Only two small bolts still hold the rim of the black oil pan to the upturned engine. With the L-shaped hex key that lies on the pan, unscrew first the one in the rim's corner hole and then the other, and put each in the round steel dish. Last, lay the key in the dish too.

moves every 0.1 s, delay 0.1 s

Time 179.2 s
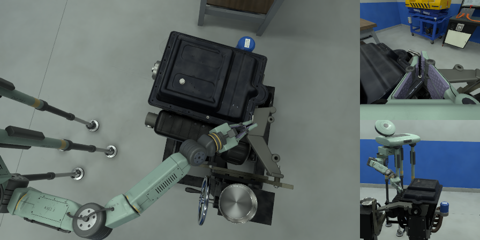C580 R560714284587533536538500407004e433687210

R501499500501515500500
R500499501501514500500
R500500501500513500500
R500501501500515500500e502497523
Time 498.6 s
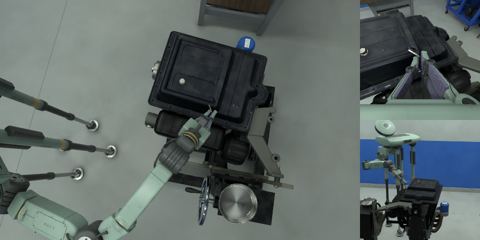C580 R524712294558559556569499428004e429692193

R497500502501534501500e503489516
R498500503500542501500e513503536
R500500503500551501500
R500499505500556499500
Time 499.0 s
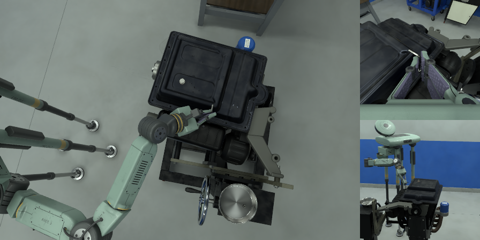C580 R523713295579560515518501402004e433688207

R500498504499556499500
R499498504499549500500
R499499503499538500500
R498501502500527500500
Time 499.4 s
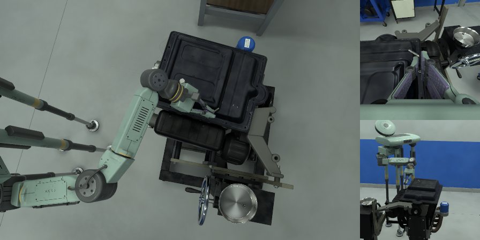C580 R524711296571559461451500413004e434686244

R498503501500516501500
R498503499500507501500
hold
R500501500
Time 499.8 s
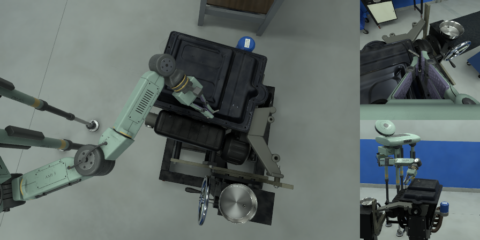C580 R523712297564559451439500421004e432688254

hold
hold
R499502500
R499504500
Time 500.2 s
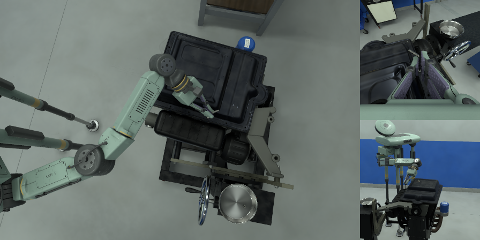C580 R523712297564559451439500421004e432688254

R500505500
R500504500
R500503500
R500503499
